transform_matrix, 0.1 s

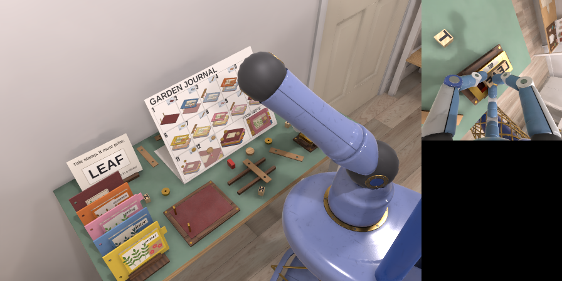R 275 -267 48, -17 -56 -81, -95 -12 28, 16, tips 0 -18 145, 8 5 142, -17 12 146. Base. Camera 44 602 908, 43 -55 -72, -83 -55 -8
matrix: 0.256 -0.952 -0.168 0.275 -0.821 -0.123 -0.557 -0.267 0.510 0.281 -0.813 0.048; gripper: 0.016; thumb: 0.000 -0.018 0.145; index: 0.008 0.005 0.142; middle: -0.017 0.012 0.146
base: 0.000 0.000 0.000

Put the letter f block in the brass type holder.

matrix: 0.258 -0.951 -0.169 0.275 -0.821 -0.123 -0.557 -0.266 0.509 0.282 -0.813 0.056; gripper: 0.032; thumb: 0.000 -0.030 0.146; index: 0.020 0.012 0.145; middle: -0.027 0.015 0.146
